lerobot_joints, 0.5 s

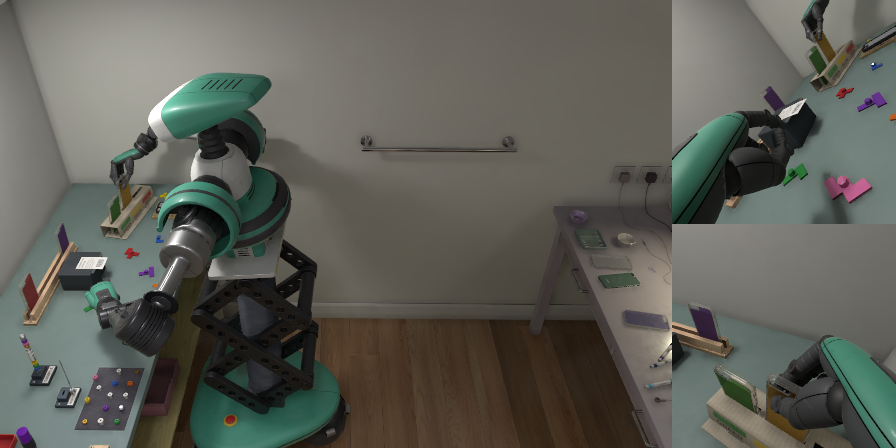R joints -5 56 13 104 87 -53 3, 484 -346 142, 7 52 -85, 99 5 10, 0, tips 15 41 124, 21 53 126, 4 51 123, -12 47 122, -28 50 109. L joints 61 83 -100 125 48 9 7, 369 144 74, 29 -41 -87, -50 71 -50, 0, tips 33 -78 94, 29 -110 121, 5 -40 64, -10 -37 58, -22 -37 54. Torso joints 255. Base. Camera -348 1343 1322, 4 -79 -61, -100 -5 0
{"right_j1.pos": -4.9, "right_j2.pos": 56.4, "right_j3.pos": 12.8, "right_j4.pos": 104.1, "right_j5.pos": 86.9, "right_j6.pos": -52.7, "right_j7.pos": 3.1, "right_grip.pos": 0, "right_thumb_x.pos": 15.2, "right_thumb_y.pos": 40.8, "right_thumb_z.pos": 124.4, "right_index_x.pos": 21.3, "right_index_y.pos": 53.1, "right_index_z.pos": 126.3, "right_middle_x.pos": 4.1, "right_middle_y.pos": 51.4, "right_middle_z.pos": 123.2, "right_ring_x.pos": -12.0, "right_ring_y.pos": 47.4, "right_ring_z.pos": 121.7, "right_little_x.pos": -28.1, "right_little_y.pos": 49.7, "right_little_z.pos": 108.9, "left_j1.pos": 61.2, "left_j2.pos": 82.6, "left_j3.pos": -100.4, "left_j4.pos": 125.5, "left_j5.pos": 48.3, "left_j6.pos": 9.3, "left_j7.pos": 7.1, "left_grip.pos": 0, "left_thumb_x.pos": 32.9, "left_thumb_y.pos": -77.8, "left_thumb_z.pos": 94.4, "left_index_x.pos": 29.2, "left_index_y.pos": -109.9, "left_index_z.pos": 121.2, "left_middle_x.pos": 5.2, "left_middle_y.pos": -40.4, "left_middle_z.pos": 64.1, "left_ring_x.pos": -9.9, "left_ring_y.pos": -37.4, "left_ring_z.pos": 58.5, "left_little_x.pos": -21.6, "left_little_y.pos": -37.5, "left_little_z.pos": 54.4, "t1.pos": 255.3, "forward.pos": 0.0, "left.pos": 0.0, "turn_left.pos": 0.0}

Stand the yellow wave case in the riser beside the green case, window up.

{"right_j1.pos": -4.3, "right_j2.pos": 54.3, "right_j3.pos": 10.1, "right_j4.pos": 101.3, "right_j5.pos": 86.4, "right_j6.pos": -50.9, "right_j7.pos": -0.4, "right_grip.pos": 0, "right_thumb_x.pos": 15.3, "right_thumb_y.pos": 57.8, "right_thumb_z.pos": 118.4, "right_index_x.pos": 20.3, "right_index_y.pos": 39.1, "right_index_z.pos": 121.3, "right_middle_x.pos": 4.2, "right_middle_y.pos": 51.1, "right_middle_z.pos": 123.4, "right_ring_x.pos": -11.8, "right_ring_y.pos": 46.1, "right_ring_z.pos": 121.2, "right_little_x.pos": -27.1, "right_little_y.pos": 48.7, "right_little_z.pos": 108.9, "left_j1.pos": 61.2, "left_j2.pos": 82.6, "left_j3.pos": -100.4, "left_j4.pos": 125.5, "left_j5.pos": 48.3, "left_j6.pos": 9.3, "left_j7.pos": 7.0, "left_grip.pos": 0, "left_thumb_x.pos": 32.9, "left_thumb_y.pos": -77.9, "left_thumb_z.pos": 95.0, "left_index_x.pos": 28.9, "left_index_y.pos": -109.1, "left_index_z.pos": 121.5, "left_middle_x.pos": 5.2, "left_middle_y.pos": -39.9, "left_middle_z.pos": 64.4, "left_ring_x.pos": -9.9, "left_ring_y.pos": -37.5, "left_ring_z.pos": 58.2, "left_little_x.pos": -21.6, "left_little_y.pos": -36.7, "left_little_z.pos": 55.2, "t1.pos": 255.3, "forward.pos": 0.0, "left.pos": 0.1, "turn_left.pos": 0.0}
